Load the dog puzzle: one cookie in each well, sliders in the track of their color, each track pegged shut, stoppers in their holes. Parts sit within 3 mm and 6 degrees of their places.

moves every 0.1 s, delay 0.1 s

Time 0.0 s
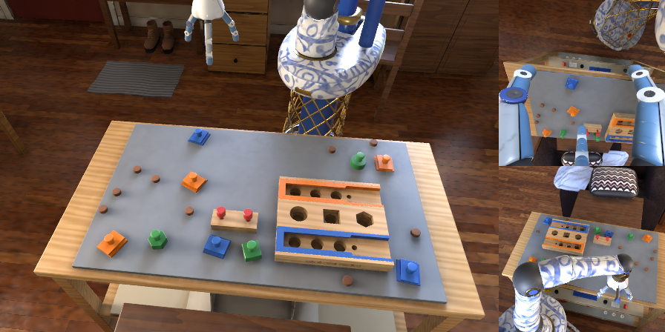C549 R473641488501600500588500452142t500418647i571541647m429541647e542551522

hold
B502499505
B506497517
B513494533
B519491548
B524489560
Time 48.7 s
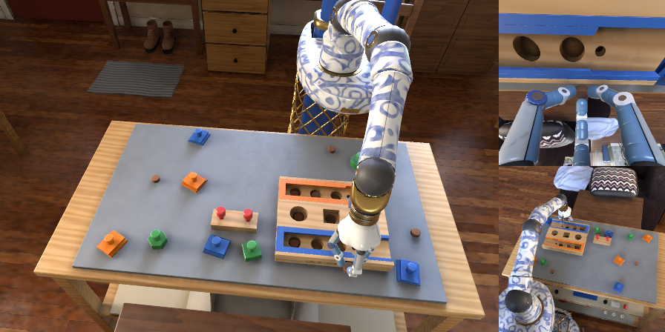C549 R560695345498596474583487446016t500482646i514510646m490506643e580608437

R497491533502497501500t500508497i493491495m504498498
R497501526
R498507515501498500500t500506497i495492496m501499499
R499507506i496493497m500499500
R499505501t500505498
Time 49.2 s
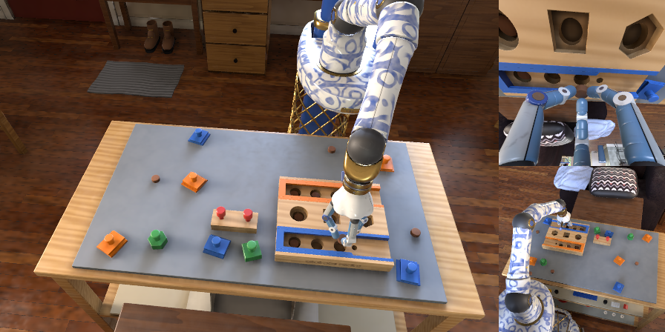C549 R558691360498596474585488449015t500481646i514509646m491505643e581591444

hold
Rt500504498i498494498m498501501
Rt500504499i499495499
Rm498502501
hold
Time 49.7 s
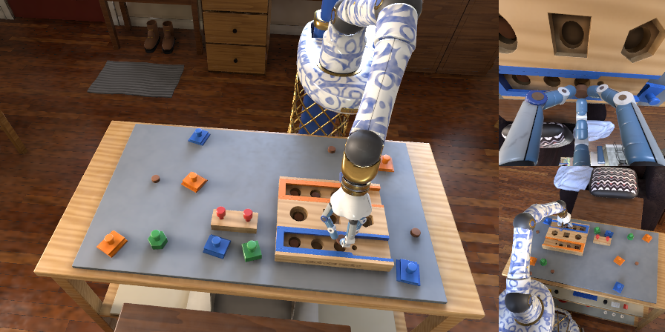C549 R558693360499597474586488450017t500481646i515509646m490505644e581591444

Rt500503498i497496498
hold
R500500501t500502499i497497498
R500503501t500501500i499499500e504503498
R500505501501500500500t500500501i501500500e504505497
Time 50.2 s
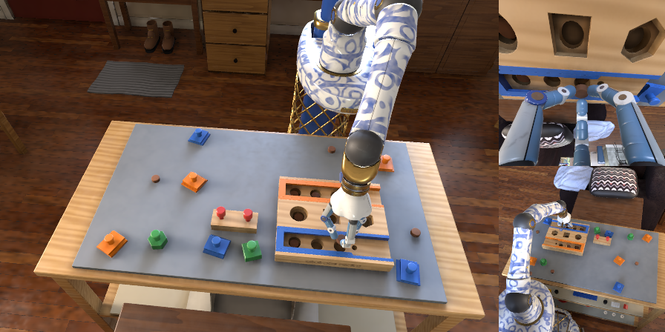C549 R558693360499597474586488450018t500481646i516509646m489507644e581591444

R500505500t500499500i502501500m499501500
R500503500t500498500i502501500m498501500
Rt500497500i502501500m497502500
Rt500495500i505503500m493504501
R500499500m492504502
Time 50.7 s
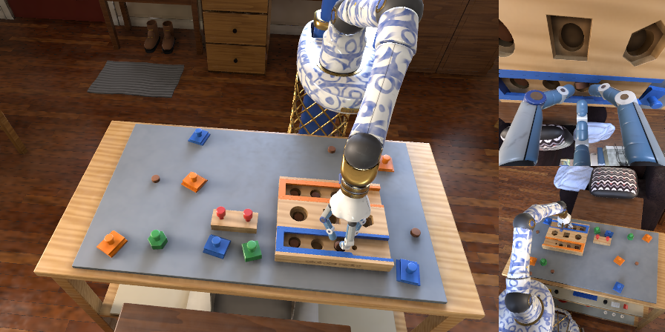C549 R558695360499597475586488450023t500478647i518511647m487508644e582593443

R500498500m493504502
R500498500
hold
Rm498501500
hold
R500498500t500499500i501500500m498501500
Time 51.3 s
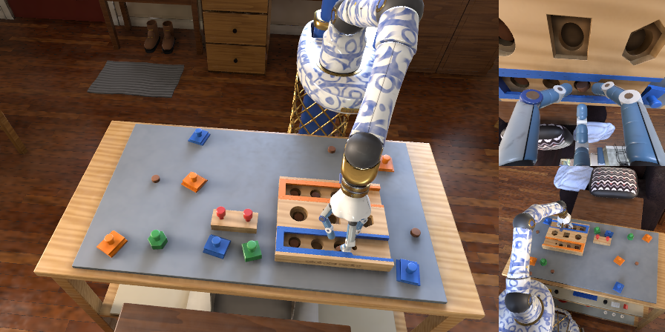C549 R558694360499597475586488450036t500474647i523513647m478513646e582593443

R500493500
R501489501t500499500
R509488502501499500500
R519490504503498501500
R531495506505498501500
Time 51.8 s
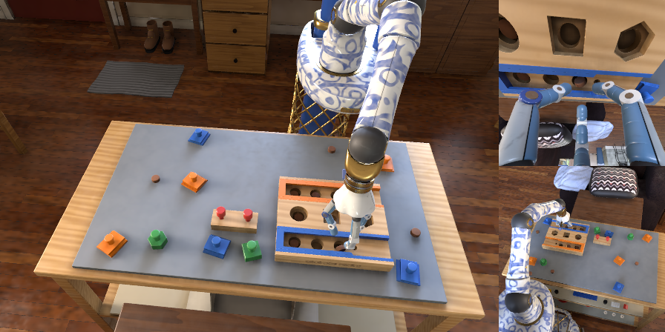C549 R561690361499597476586489450038t500473647i523513647m477514646e583591444

R541499508506498500500
R548501509506498500500
R551502510506497500500
R553503511506497500500
R553503511506498500500e528506504
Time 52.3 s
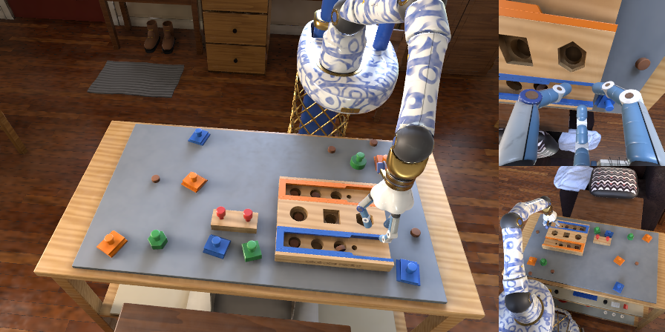C549 R584690366499599486588494453038t500473647i523513647m477514646e594590446

R552505510506498500500e527508505
R549507510506497499500e523511502
R541511508506497499500
R530514506506497499500
R517513503504498499500
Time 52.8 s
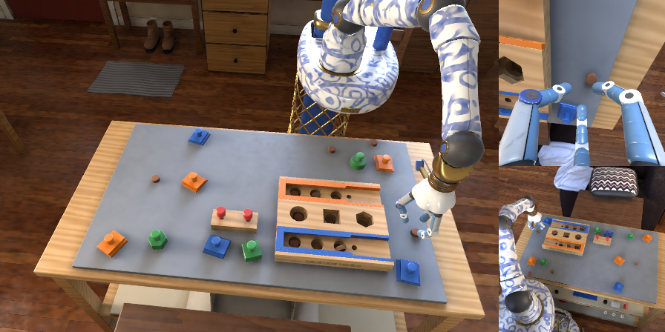C549 R608694372499600496590499457038t500473647i523513647m477514646e607595448

R507510502503499499500
R502506501
hold
R500500500500499500500
hold
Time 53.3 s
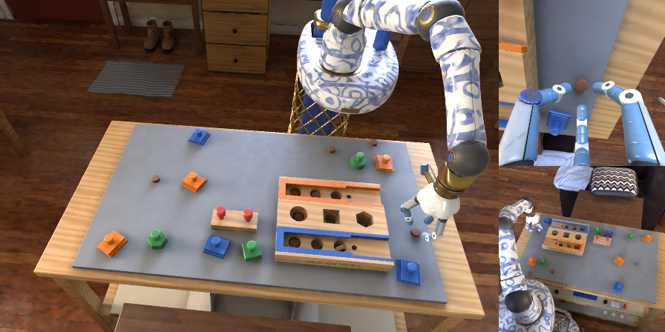C549 R611697372500600500591500458038t500473647i523513647m477514646e608599446

hold
R499505500
R499511501t500502500i498499500m502499500
R499515501t500503499i495498498m503498499
R500516500t500502500i498499500m501499500
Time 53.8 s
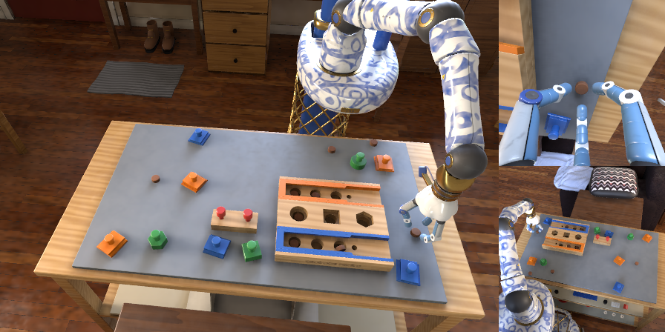C549 R611701373500600500591500459036t500474647i523513647m477513646e608601445

R500513500t500506500i496498500m505497500
R500509500t500509501m508495501
Rt500504500i496498500m505497500
Rt500504500i496498500m504498500
Ri496498500m503499500
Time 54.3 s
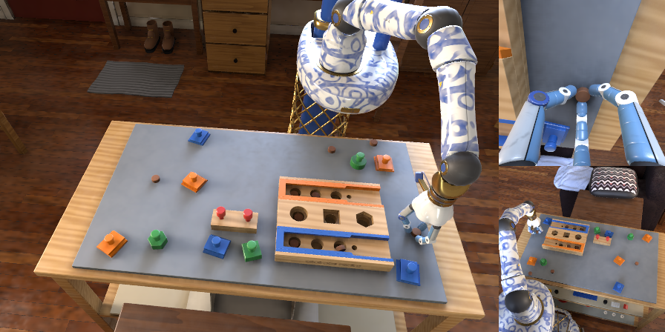C549 R611705373500600500591500459022t500482647i518510647m484509647e608604444

Rt500502499i498499499m503499499
Rt500505498i494497497m507496497
Rt500508496i490494494m510494494
Rt500508496i490494494m510494494
Ri490494495
R500499500
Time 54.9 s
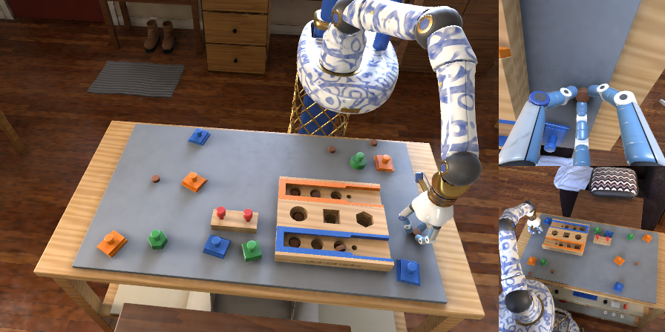C549 R611705373500600500591500459018t500484646i516509646m486508646e608604444

R500494500
R500488500
R498482501
R496479501
R494472502500499500500
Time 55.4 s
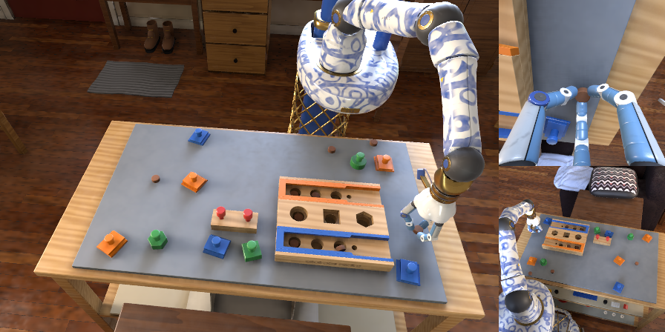C549 R611701373500600500591500459018t500484646i516509646m486508646e608601445

R492467502
R491467502500498500500
R492473502
R495481501
R497488500
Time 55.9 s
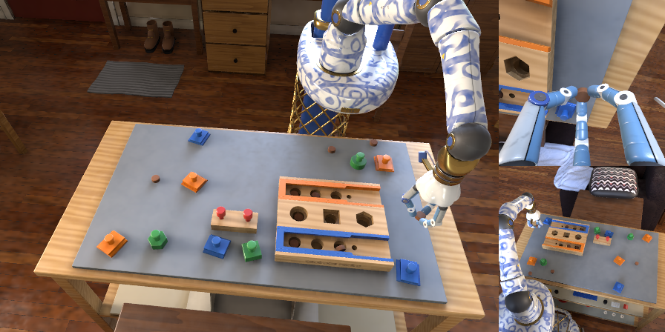C549 R607686373500600500592500461018t500484646i516509646m486508646e605591449

R498495500
hold
hold
R500500500500499500500
hold
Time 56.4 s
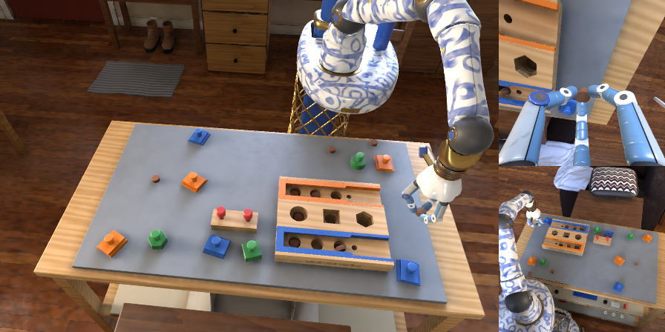C549 R606683373500600500592500461018t500484646i516509646m486508646e604590449

hold
hold
B500492500
B500477501
B500463501
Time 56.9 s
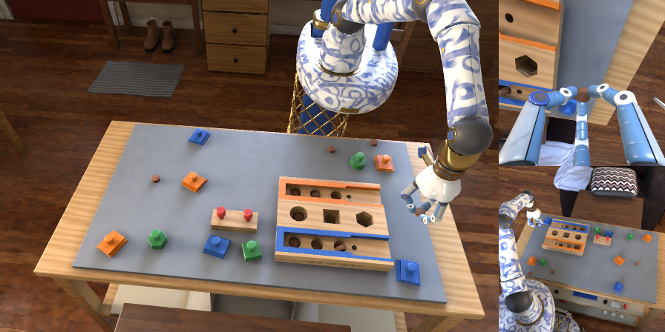C549 R604683374500600500592500462018t500484646i516509646m486508646e603590449

B499455501
B499455501
B500460501
B500472501
R501500500 B500487500
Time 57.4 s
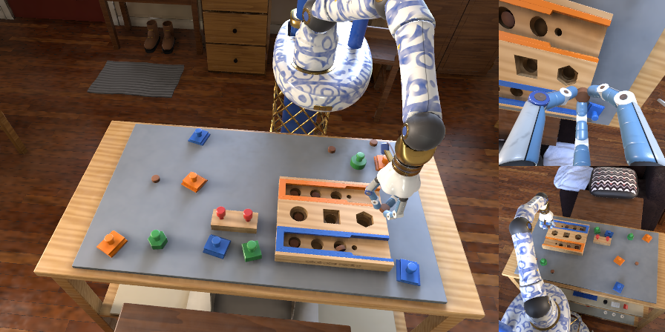C549 R583683376500600500593500462018t500484646i516509646m486508646e583590452

hold
hold
hold
hold
hold
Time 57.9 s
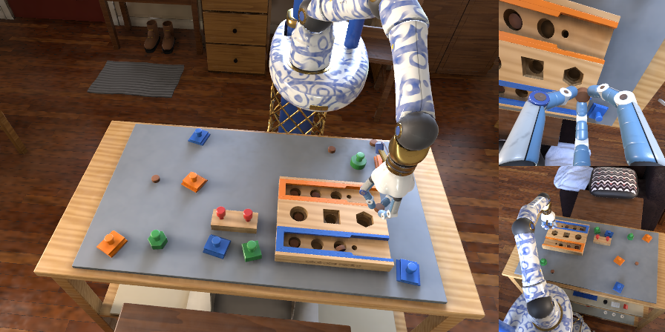C549 R581683376500600500593500462018t500484646i516509646m486508646e579590452

R496505501
R492510502500499500500
R489518502500498500500
R488522502500498500500
R492519501500498500500
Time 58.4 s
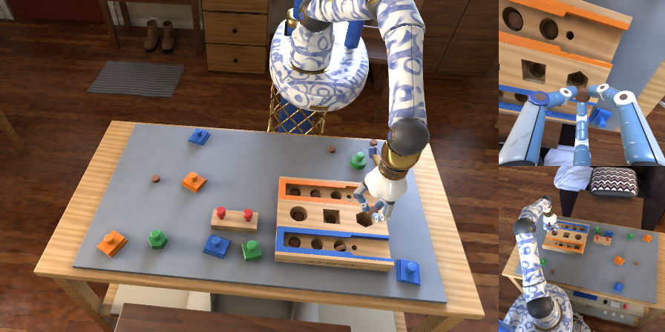C549 R578689377500600500593500464018t500484646i516509646m486508646e578591451

R497512501
R499506501
hold
hold
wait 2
R499503500t500504498i495497498m505498498
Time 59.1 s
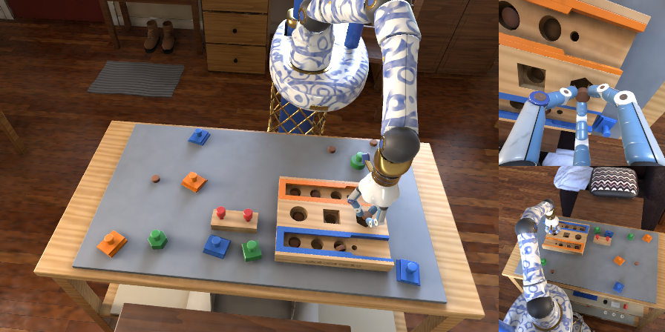C549 R577693377500600500594500465018t500484646i516509646m486508646e577593450

R498506499501500500500t500499500i499500500m501500500
R498506499i501500500m499500500
R499503500t500499500i501501500m499501500
R500501501t500498500i502501500m498501500
R500500500t500497500i502501500m498501500
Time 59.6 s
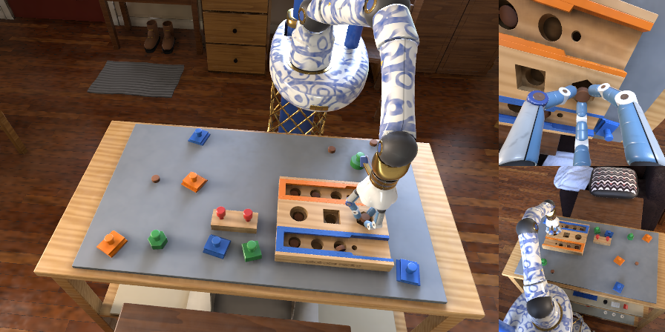C549 R576695377500600501594500465022t500482646i518510646m484509646e577594449

R500499499t500493500i505503500m494503500
R500497500i504502500m495503500
Rm496503500
hold
Rm499501500
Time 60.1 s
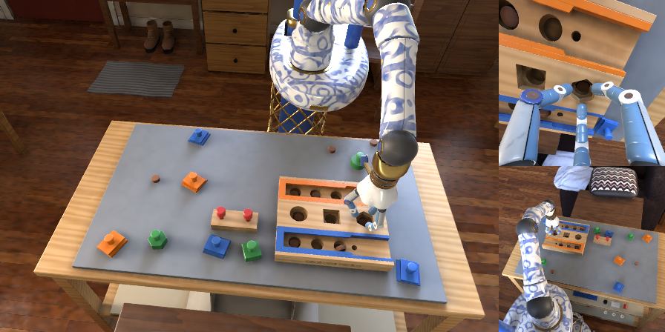C549 R576695377500600501594500465035t500475646i522513646m478513646e577594449

hold
R500499500t500498500i501501500m498501500
R500494500
R500488502
R503487510
R507490520500499500500
R511494532
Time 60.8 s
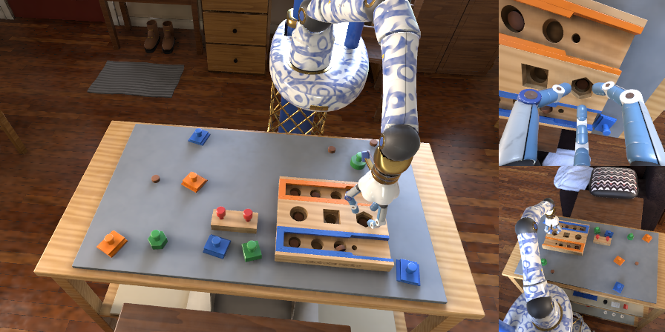C549 R576691379500600501594500465038t500473646i523513646m476514646e577591451

R514497542500498500500e513472526
R517499549
R519501553
R519501554501499500500
R518501554501498500500
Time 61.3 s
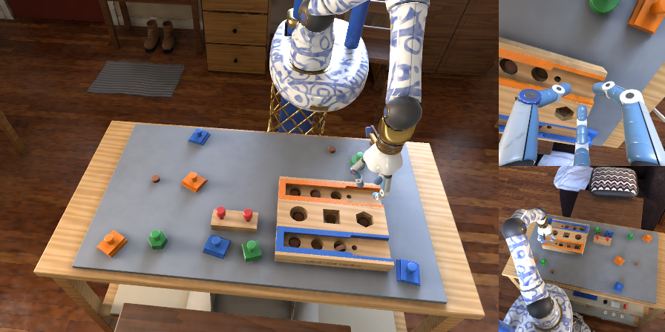C549 R584690400500600500594500467038t500473646i523513646m476514646e582576465

R519501555
R519501555501498500500
R519501554e508483530
R519501554501499500500
R519503553501499501500
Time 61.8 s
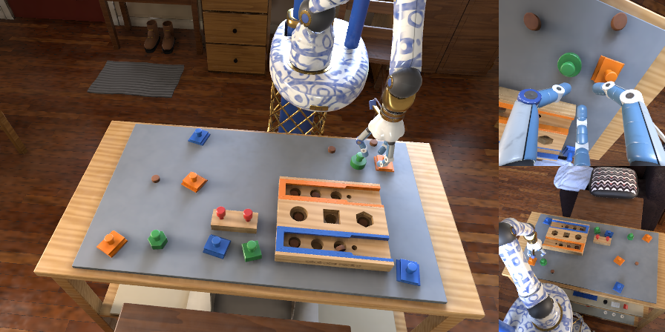C549 R593690429501600500595499470038t500473646i523513646m476514646e585565481

R517506550501498500500
R515510542
R511512531501499500500
R506512518500499500500
R503511509500499500500
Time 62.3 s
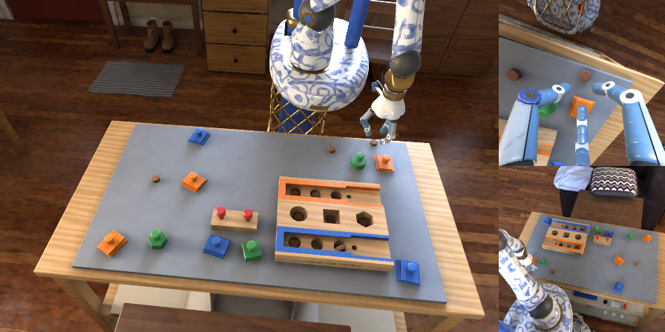C549 R601694452500600500596500472038t500473646i523513646m476514646e587561491

hold
R500502500
hold
hold
hold
R499505501
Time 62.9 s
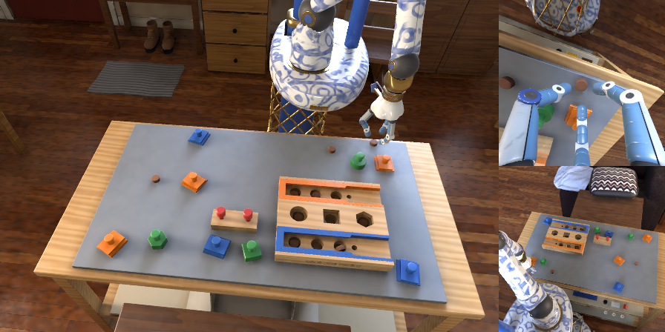C549 R601697455500600500596500473038t500473646i523513646m476514646e589562490

R499511501t500502500i499499500m502499500
R499515501i497498499m503498499
R499516501i499499500m501499500
R500513500t500506500i495497500m505497500
R500508500t500510501i492496501m508495501
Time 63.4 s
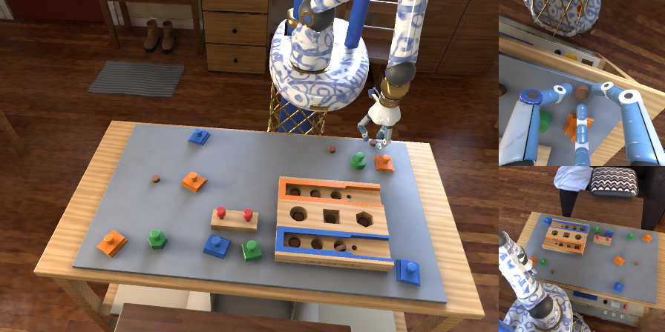C549 R601704455500600500596500473034t500475646i522512646m478512646e591565486

R500503500t500502499i496498499m504498499
Rt500501500i499500500m501500500
Rt500503500i497498500m503498500
Rt500505499i496498499m504498499
Rt500507497i492495496m508495496
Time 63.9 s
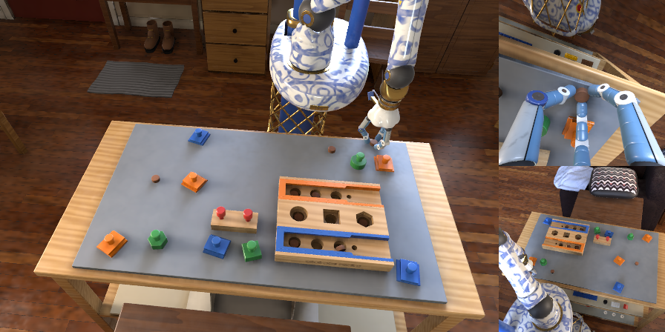C549 R601705455500600500596500473021t500482647i516509647m484509647e591566484

Rt500508496i489494494m511494494
Ri490494495m510494495
hold
R500499500
R500494500
R499488500
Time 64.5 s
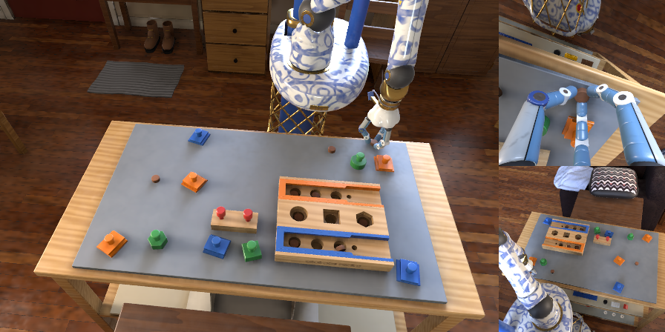C549 R601705455500600500596500473018t500483646i515508646m485508646e591566484

R498482498
R495479494500501500500
R488478484e490491510
R481479474500502500500
R476483466
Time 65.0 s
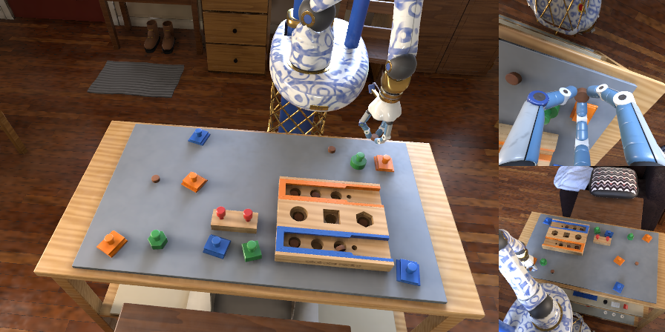C549 R598695450500600500596500472018t500483646i515508646m485508646e587561489

R472488461500502501500
R471493459500502501500
R471496459500502500500
R470498460500502500500
R470499459
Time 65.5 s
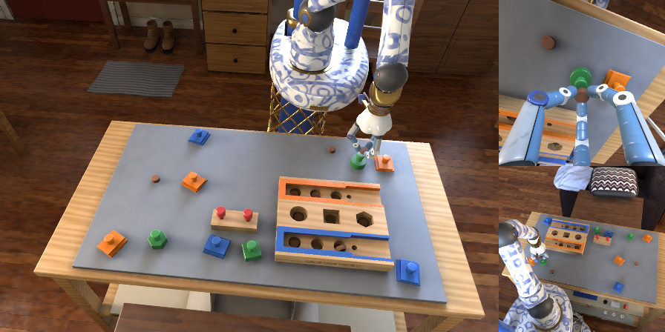C549 R584690430501600500595500469018t500483646i515508646m485508646e581562481

R470499459499502501500
R470499459e493515476
R471499460499502500500e493516476
R472501461499502500500
R476503468499502500500
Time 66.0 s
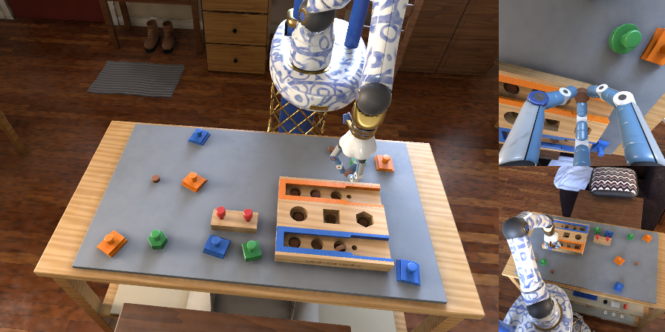C549 R568690408500600501594500466018t500483646i515508646m485508646e576570468

R481505475500502500500
R489507484
R495507491499501500500
R498505497
hold
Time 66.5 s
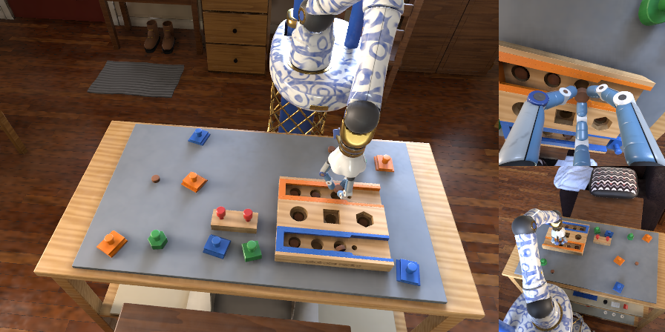C549 R562693398500600501593500463018t500483646i515508646m485508646e572577459

hold
hold
hold
R500503500t500504499i495498498m505497498
R500505500t500501500i499500500m501500500
R500505500t500499500i501500500m499500500
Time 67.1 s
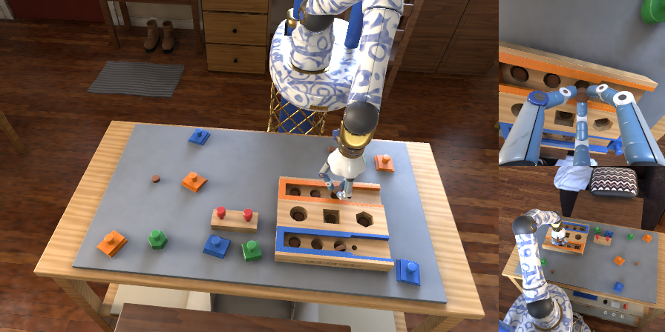C549 R561694398500600500593500463019t500483646i515509646m485509646e572577459

R500503500t500498500i501501500m499501500
R500502500t500498499i502501499m498501499
Rt500497500i502501500m498501500
R500498500t500495500i505503500m495503500
R500497500t500495501
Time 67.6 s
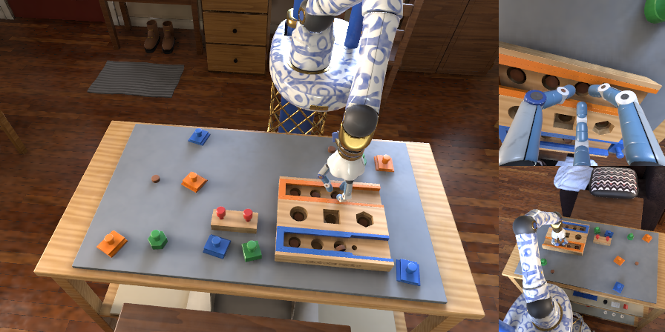C549 R562695398500600500593500463025t500479646i518510646m483510646e572578458

Rt500496500i504502500m496502500
R500499500t500498500
hold
hold
R500494500t500499500i501501500m499501500
R500489502
